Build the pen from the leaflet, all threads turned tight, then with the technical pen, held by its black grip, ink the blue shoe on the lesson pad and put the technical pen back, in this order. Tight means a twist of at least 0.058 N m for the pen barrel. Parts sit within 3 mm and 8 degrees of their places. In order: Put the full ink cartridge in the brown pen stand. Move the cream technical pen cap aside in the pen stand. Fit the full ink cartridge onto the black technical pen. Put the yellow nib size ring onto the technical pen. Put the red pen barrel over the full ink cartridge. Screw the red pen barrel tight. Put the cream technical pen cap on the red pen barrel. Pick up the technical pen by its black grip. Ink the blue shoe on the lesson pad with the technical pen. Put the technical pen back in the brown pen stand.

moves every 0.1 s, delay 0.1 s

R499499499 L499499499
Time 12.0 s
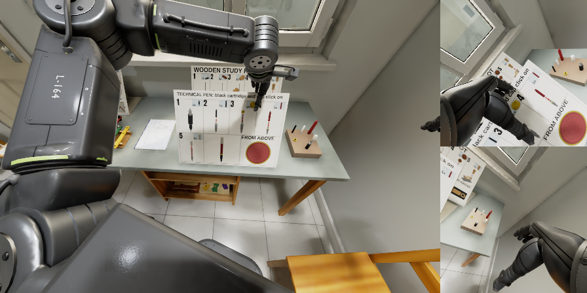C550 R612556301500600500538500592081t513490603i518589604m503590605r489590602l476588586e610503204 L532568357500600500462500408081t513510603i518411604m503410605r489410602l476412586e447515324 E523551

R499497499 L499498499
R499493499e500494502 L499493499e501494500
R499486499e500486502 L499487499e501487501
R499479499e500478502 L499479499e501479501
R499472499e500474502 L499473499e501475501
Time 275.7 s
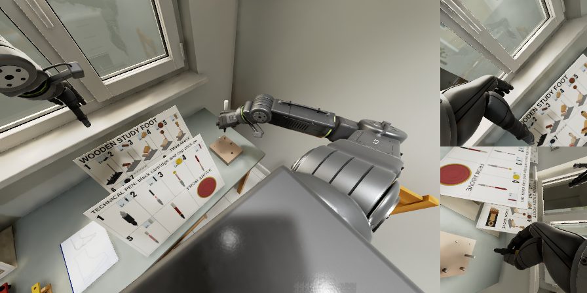C555 R503612358494583556401501489007t515529604i518550605m504548605r491532594l485531578e597579311 L409566324500600500560500420081t513510603i518411604m503410605r489410602l476412586e394513235 E464555

R469469502500523501500
R468468502500522501500e451526530
R469468502500521501500e450512534
R472471502501519501500e458492537
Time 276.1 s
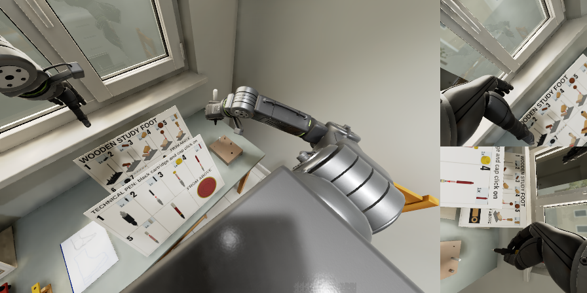C555 R492602360509583555401500516007t515529604i518550605m504548605r491531593l485531578e581588320 L409566324500600500560500420081t513510603i518411604m503410605r489410602l476412586e394513235 E464555

R475475501501516501500e471466540
R479479500501513500500e480440542
R482481501500513500500e483424540
R484482501499513501500e481420533
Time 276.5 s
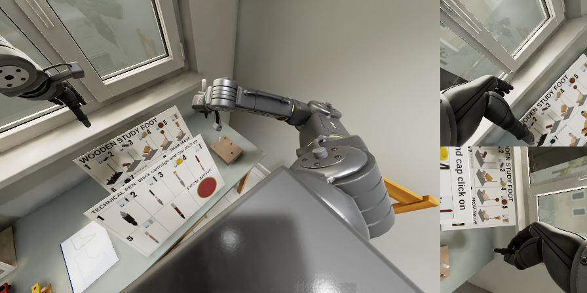C555 R484595360519582554406500533007t515529604i518551605m504548605r491531593l485531578e571572334 L409566324500600500560500420081t513510603i518411604m503410605r489410602l476412586e394513235 E464555

R485483502499513501500e477421525
R485482502499513501500e472425517 Le500503501
R484480503500514500500e465426511
R485480503500513500500e465435505
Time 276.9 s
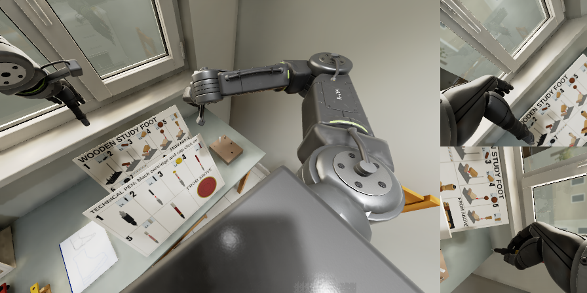C555 R479588361526583550412499548007t515529604i518551605m504548605r491531593l485531578e562545341 L409566324500600500560500420081t513510603i518411604m503410605r489410602l476412586e394513235 E464555

R490485502500509500500e476458502
Re487481500
hold
hold
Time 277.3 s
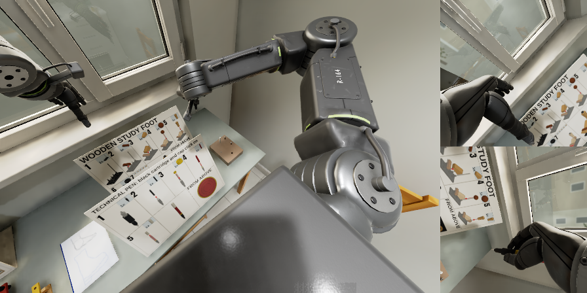C555 R477586362530583547417499555007t515529604i518551605m504548605r491531593l485531578e557535342 L409567324500600500560500420081t513510603i518411604m503410605r489410602l476412586e395513235 E464555

hold
hold
Rr500501500l500500499
Rr500494493l502495493
hold
